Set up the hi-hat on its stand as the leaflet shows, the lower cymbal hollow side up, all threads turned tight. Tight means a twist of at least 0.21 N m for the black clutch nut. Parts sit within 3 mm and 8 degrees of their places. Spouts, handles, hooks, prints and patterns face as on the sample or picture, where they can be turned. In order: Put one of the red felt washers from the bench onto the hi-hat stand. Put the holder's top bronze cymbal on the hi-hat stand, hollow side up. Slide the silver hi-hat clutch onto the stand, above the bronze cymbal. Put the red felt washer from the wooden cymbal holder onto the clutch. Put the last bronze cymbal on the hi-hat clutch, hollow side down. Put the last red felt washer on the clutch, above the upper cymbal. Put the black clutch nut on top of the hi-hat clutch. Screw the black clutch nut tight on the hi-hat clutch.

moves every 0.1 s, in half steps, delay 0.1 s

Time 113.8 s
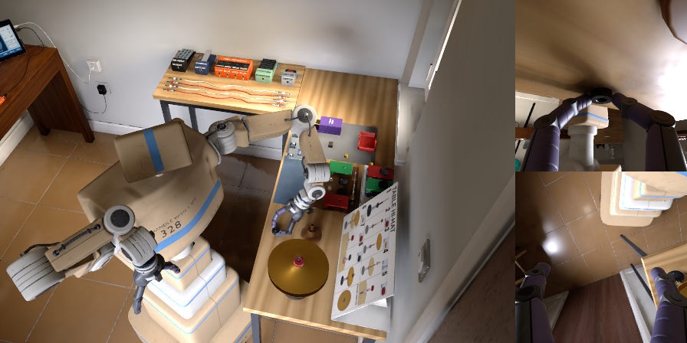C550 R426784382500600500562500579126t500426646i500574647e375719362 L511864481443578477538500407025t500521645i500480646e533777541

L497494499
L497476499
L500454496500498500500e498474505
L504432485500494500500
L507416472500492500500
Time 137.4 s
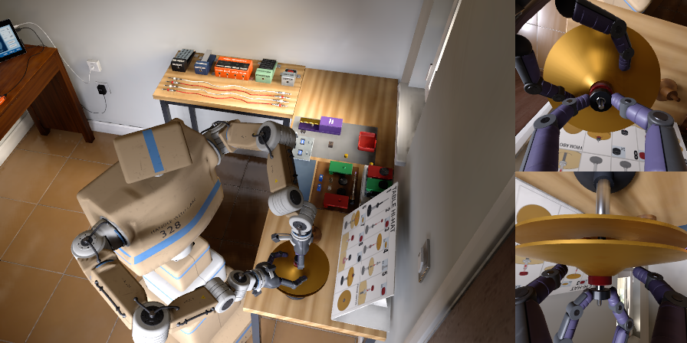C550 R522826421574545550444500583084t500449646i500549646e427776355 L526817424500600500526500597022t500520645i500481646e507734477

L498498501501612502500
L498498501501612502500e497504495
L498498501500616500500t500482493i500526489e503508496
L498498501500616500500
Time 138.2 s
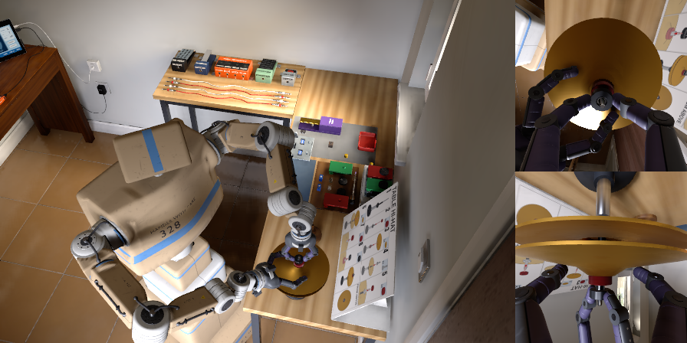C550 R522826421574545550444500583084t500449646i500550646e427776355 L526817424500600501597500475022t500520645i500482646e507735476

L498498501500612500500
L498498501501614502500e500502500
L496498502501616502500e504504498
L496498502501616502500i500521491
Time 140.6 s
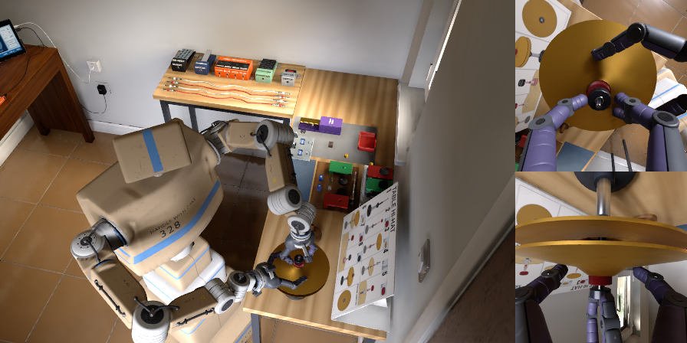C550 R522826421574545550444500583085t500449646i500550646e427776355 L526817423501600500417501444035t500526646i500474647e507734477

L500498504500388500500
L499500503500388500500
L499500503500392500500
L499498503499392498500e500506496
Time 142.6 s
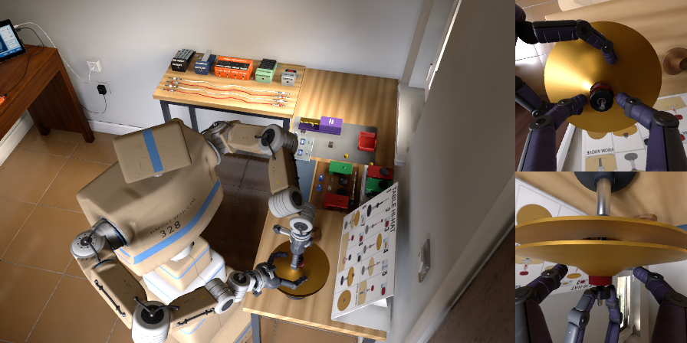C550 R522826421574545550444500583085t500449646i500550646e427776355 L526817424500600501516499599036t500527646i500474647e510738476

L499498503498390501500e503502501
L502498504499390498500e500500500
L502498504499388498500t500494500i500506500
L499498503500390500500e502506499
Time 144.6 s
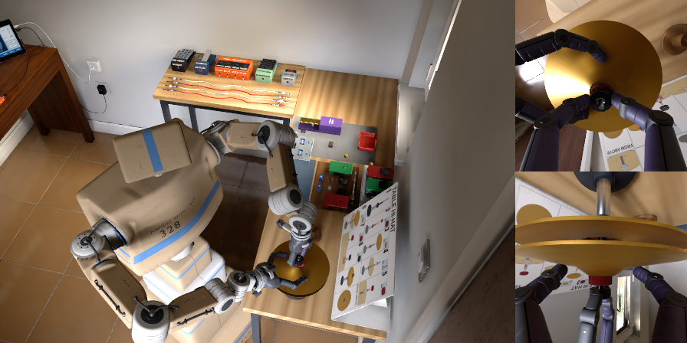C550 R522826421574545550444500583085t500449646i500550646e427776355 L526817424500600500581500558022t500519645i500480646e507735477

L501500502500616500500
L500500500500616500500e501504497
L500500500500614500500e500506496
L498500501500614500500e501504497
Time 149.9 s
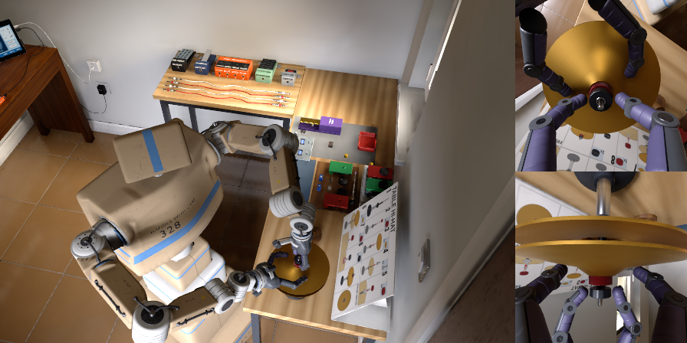C550 R522826421574545550444500583085t500449646i500550646e427776355 L527817424500600500440500580034t500525646i500475647e511739476

L499500503498416501500i500505500
L500498504500458500500t500499500i500502500
L499498503500488500500t500493497i500511496
Lt500484494i500524490
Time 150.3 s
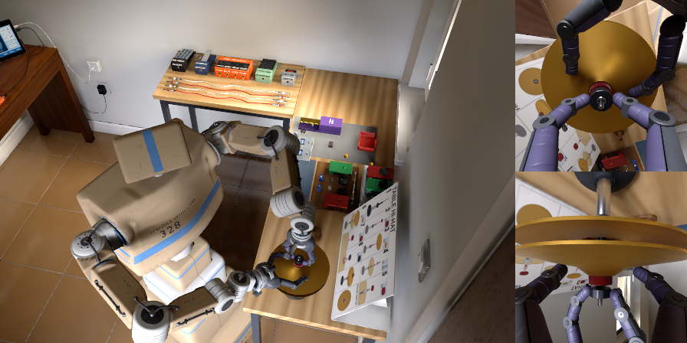C550 R522826421574545550444500583085t500449646i500550646e427776355 L526817424500600500414500551028t500522646i500478647e511740476

Lt500477491i500533484
L500498504500524500500t500478491
L499498503500568500500t500478491e490484503
L499498503500602500500t500480492i500530486
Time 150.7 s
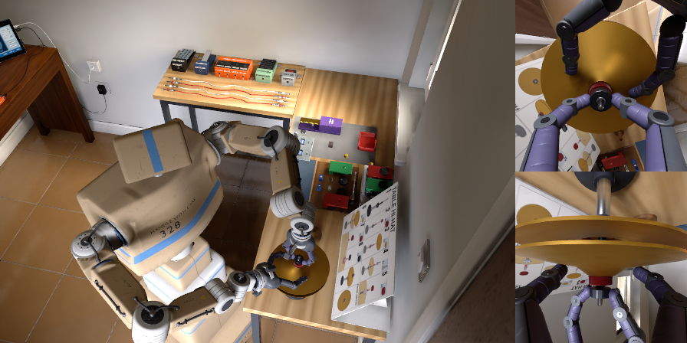C550 R522826421574545550444500583085t500449646i500550646e427776355 L526817424500600500421500562022t500520645i500481646e511739476

L499498503500616500500t500481492i500529487
L499498503500612500500i500528487
L501498502500614500500t500482493i500527488
L499498503498614501500t500483493e496496502
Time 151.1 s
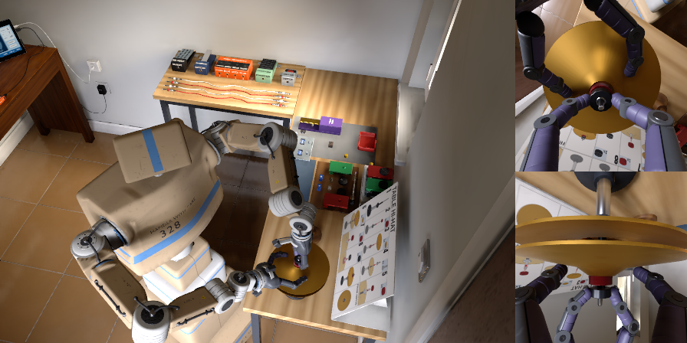C550 R522826421574545550444500583085t500449646i500550646e427776355 L526817424500600500502500600022t500520645i500481646e508735477

L499498503498616501500i500526488
L501498502500614500500e499502498
L499498503500616500500i500526489
L499498503500614500500e502504499
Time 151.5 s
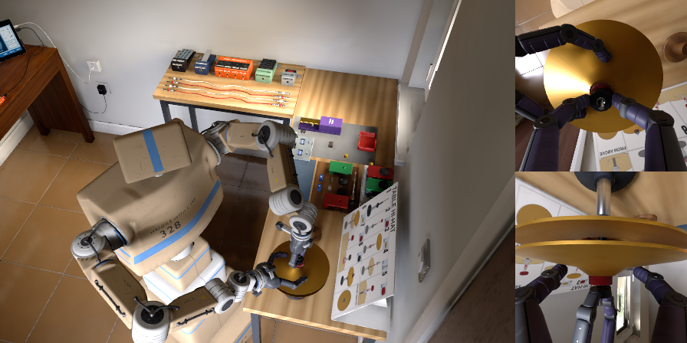C550 R522826421574545550444500583085t500449646i500550646e427776355 L526817424500600500568500573023t500520645i500481646e508735477

L499498503500614500500e504506498
L499498503500614500500
L499498503500614500500e499502498
L499498503500614500500t500484494i500525489
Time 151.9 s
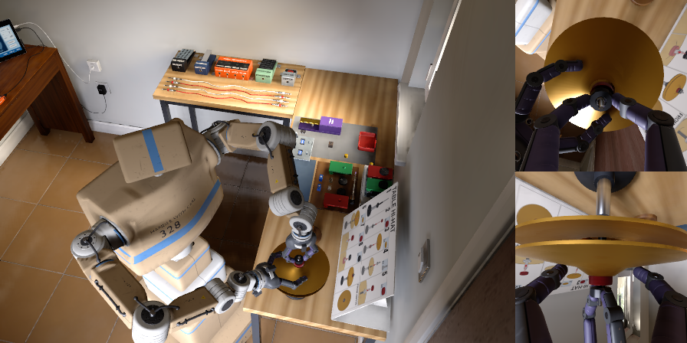C550 R522826421574545550444500583085t500449646i500550646e427776355 L526817424500600500600500499023t500520645i500481646e508735477

L499498503501614502500e501506497
L499498503500614500500
L499498503498612501500t500484494i500524490e502502499
L499498503500614500500t500485494e503506496
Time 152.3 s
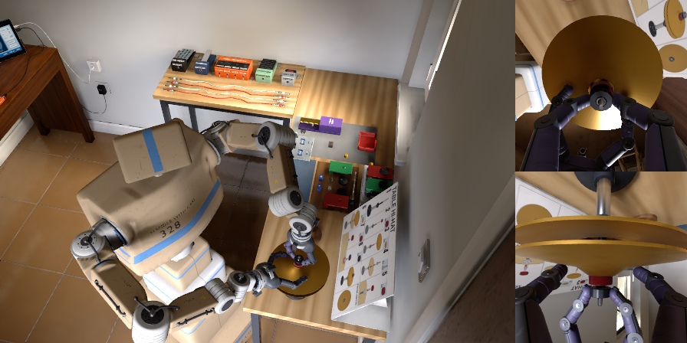C550 R522826421574545550444500583085t500449646i500550646e427776355 L526817424500600500566500425023t500520645i500481646e507734477

L499498503500614500500i500523490e500504496
L499498503500614500500e500504496
L499498503500616500500
L499498503500612500500e499502498
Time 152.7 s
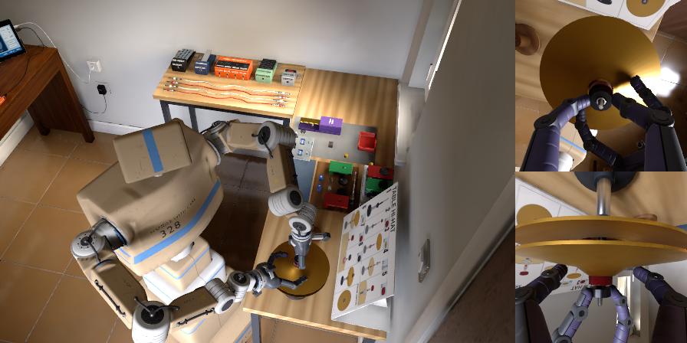C550 R522826421574545550444500583085t500449646i500550646e427776355 L526818424500600500489500401023t500520645i500481646e507734477

L499498503500614500500
L499498503501616502500e501504497
L499498503500612500500e504506498
L499498503500600500500
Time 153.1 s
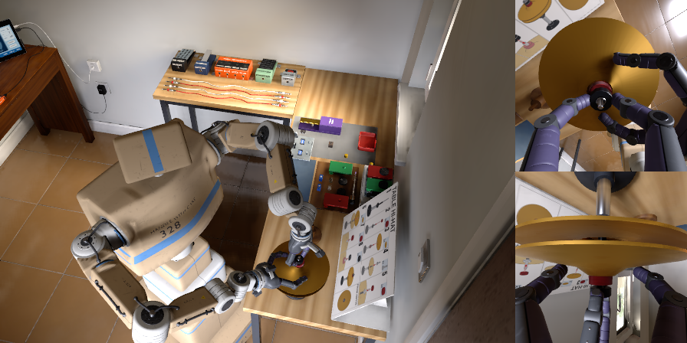C550 R522826421574545550444500583085t500449646i500550646e427776355 L526818424500600501419501441023t500520645i500481646e508735477

L500496504500580500500
L499498503500550500500t500492498i500512496
L499498503498524501500t500499500i500501500
Lt500502500i500498500
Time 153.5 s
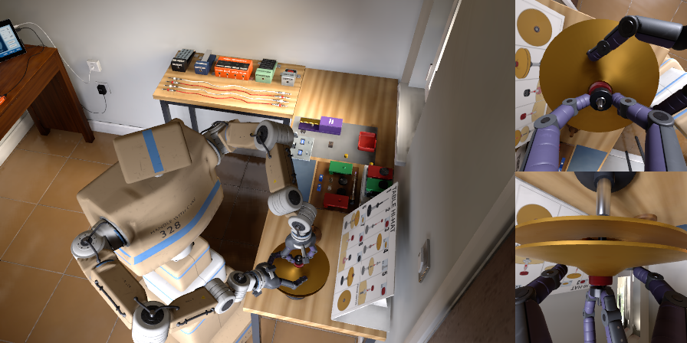C550 R522826421574545550444500583085t500449646i500550646e427776355 L526818424501600500401501488024t500520646i500480646e506733477

Lt500504500i500497500
Lt500504500i500497500
hold
Li500498500
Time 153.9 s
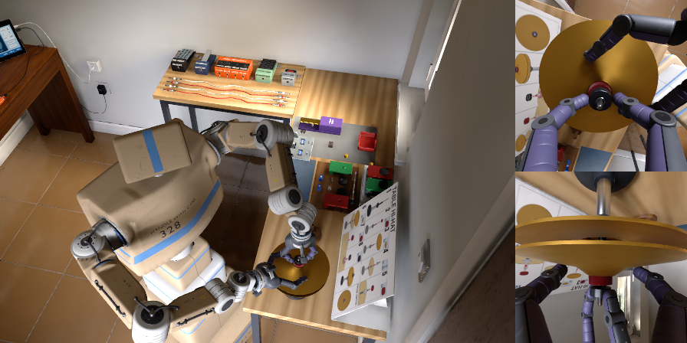C550 R522826421574545550444500583085t500448646i500550646e427776355 L526817424500600500401500489032t500525646i500476647e506733477

L502498504t500501500i500498500
Lt500501500
Lt500501500
L499498503500476500500t500501500
L499498503500432500500
L501500502500402500500
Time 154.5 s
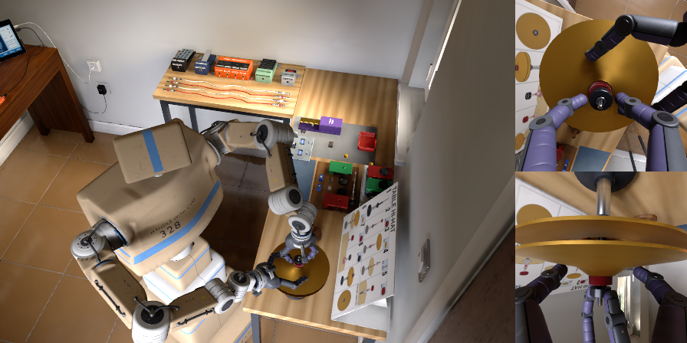C550 R522826421574545550444500583085t500448646i500550646e427776355 L526817424500600500403500475035t500526646i500474647e507734477

L501498502500394500500
L499500503500390500500
L500498504500390500500
L502498504500388500500e506514495
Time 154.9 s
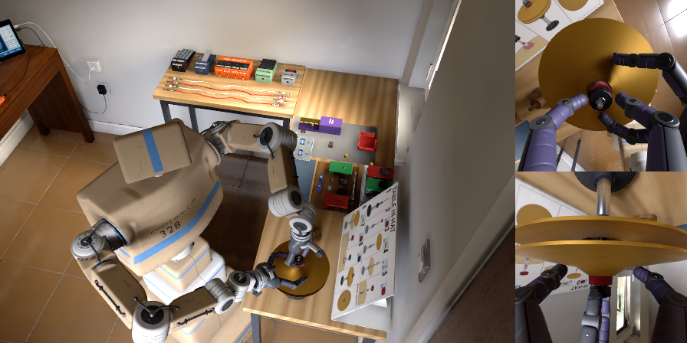C550 R522826421574545550444500583085t500448646i500550646e427776355 L526817424500600500449500414035t500526646i500474647e510738476

L499500503500392500500e500504496
L499500503500390500500e498502496
L499498503500392500500e499502498
L501498502500392500500e501506497
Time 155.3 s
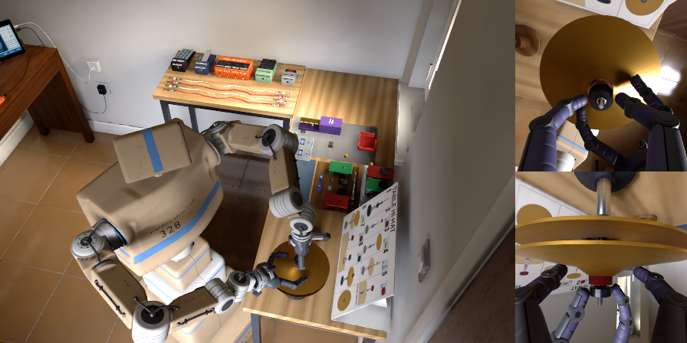C550 R522826421574545550444500583085t500448646i500550646e427776355 L526817424500600500536500407035t500526646i500474647e510739476

L501498502500390500500e499502498
L500498504500388500500e499500498
L500498504500390500500e498498501
L499500503500390500500e500502500
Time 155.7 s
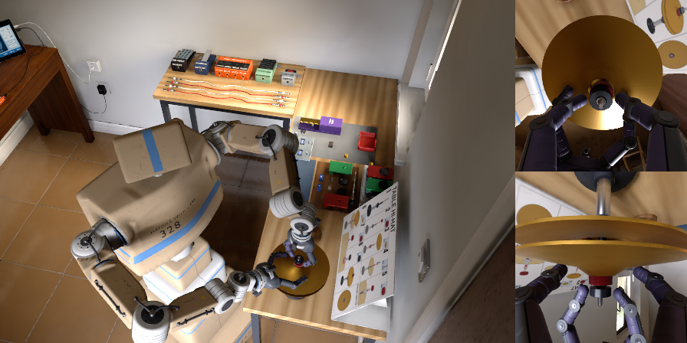C550 R522826421574545550444500583085t500448646i500550646e427776355 L526817424500600500588500453035t500526646i500474647e510739476

L501498502500388500500e501506497
L501498502500392500500e500502500
L500500504500392500500e500500500
L500498504500390500500e500502500
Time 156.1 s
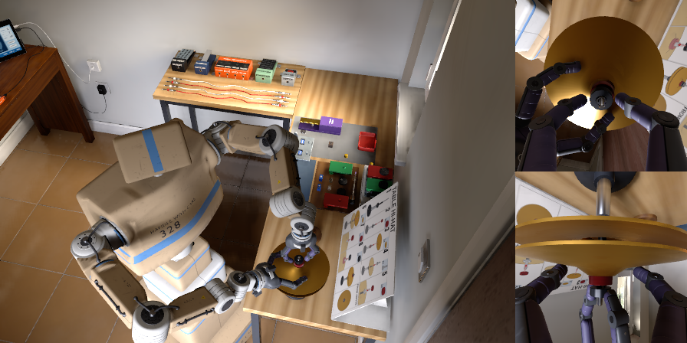C550 R522826421574545550444500583085t500448646i500550646e427776355 L526817424500600500592500540035t500526646i500474647e510739476

L501498502498388501500e502504499
L501498502498388501500e502502499
L500500504500390500500e499500498
L500500504500392500500e496498497
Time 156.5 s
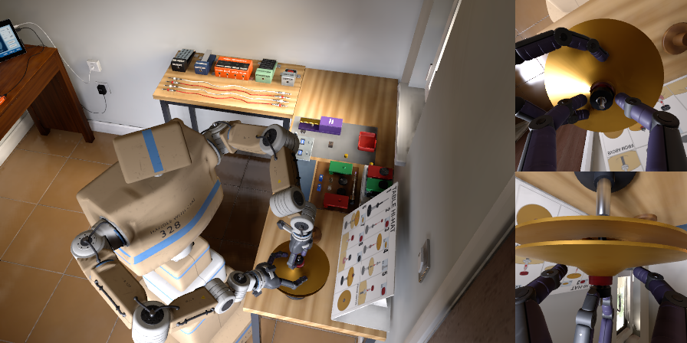C550 R522826421574545550444500583085t500448646i500550646e427776355 L526817424500600500544501590035t500526646i500474647e511739477

L499498503500388500500e498502496
L499498503500388500500e499502498
L499498503500390500500e499502498
L501498502500392500500t500495500i500506500
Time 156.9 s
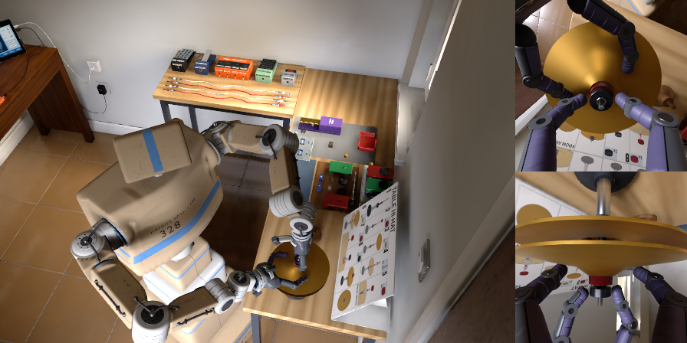C550 R522826421574545550444500583085t500448646i500550646e427776355 L526818424500600500465500594035t500526646i500474647e510739476

L501498502498388501500e504508498
L500500504498412501500
L500498504500458500500i500501499
L499500503500488500500t500491497i500514495
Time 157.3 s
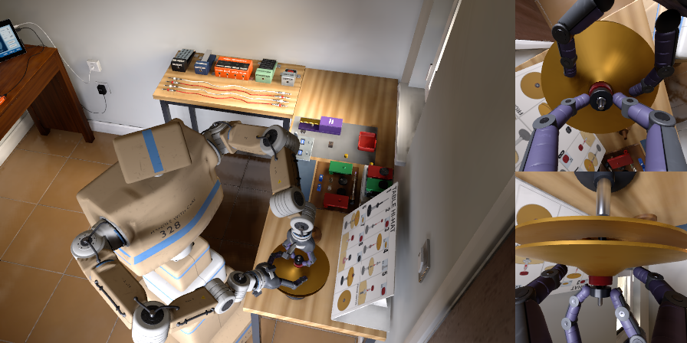C550 R522826421574545550444500583085t500448646i500550646e427776355 L526817424500600500414500551028t500522646i500478647e511740476

L499500503t500483493i500527488
Lt500477490i500534483
L499498503500526500500
L500498504500570500500
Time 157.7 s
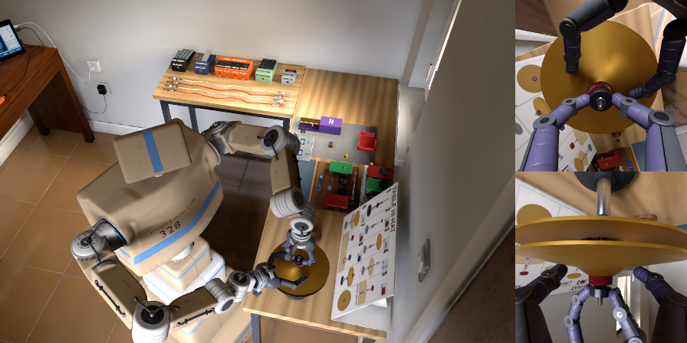C550 R522826421574545550444500583085t500448646i500550646e427776355 L526818424500600500414500551023t500520645i500481646e511740476

L500498504500602500500t500479491i500532485e487480502
L502498504500610500500t500480491i500531485
L502498504500614500500i500531486
L501498502500614500500
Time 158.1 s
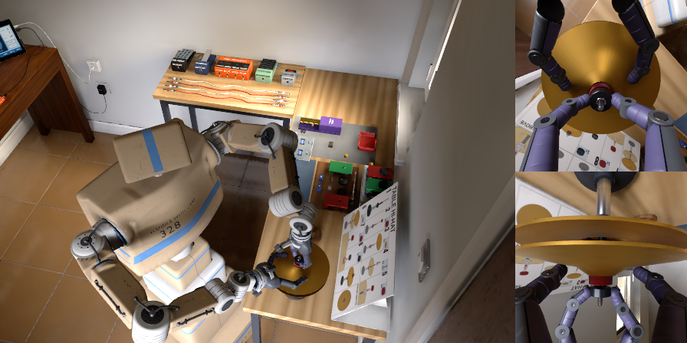C550 R522826421574545550444500583085t500448646i500550646e427776355 L526818424500600500470500595022t500520645i500481646e509736477

L501498502500612500500t500481492i500530486e496498500
L501498502498616501500e503502501
L501498502498614501500i500529486e503502501
L501498502500616500500i500528487e499502498
